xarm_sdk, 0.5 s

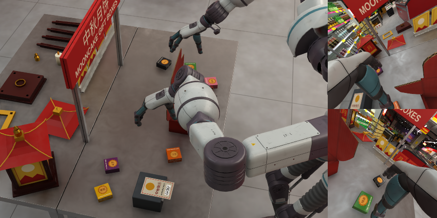R 470 -640 913, 9 -2 -100, 99 -12 9, 119, tips 21 -14 152, 30 130 154, 6 130 155. L 664 -126 997, 0 0 -100, -100 0 0, 119, tips 22 14 152, 30 -130 154, 6 -130 154. Base. Camera 755 972 2246, -7 -67 -74, -99 10 0
right.set_servo_cartesian([470.0, -640.1, 913.2, 174.6, 0.4, 83.0])
right.set_gripper_position(850)
right.move_thumb(21.3, -13.6, 151.9)
right.move_index(29.9, 129.6, 153.6)
right.move_middle(5.7, 130.3, 154.5)
left.set_servo_cartesian([664.0, -125.6, 997.5, 180.0, 0.0, -90.0])
left.set_gripper_position(850)
left.move_thumb(21.5, 13.5, 151.9)
left.move_index(29.9, -129.7, 153.6)
left.move_middle(5.8, -130.2, 154.5)
base.move(0.0, 0.0, 0.0)

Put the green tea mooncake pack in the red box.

right.set_servo_cartesian([451.8, -612.1, 884.8, 179.9, -0.1, 84.9])
left.set_servo_cartesian([664.1, -125.7, 997.2, 180.0, 0.0, -90.0])
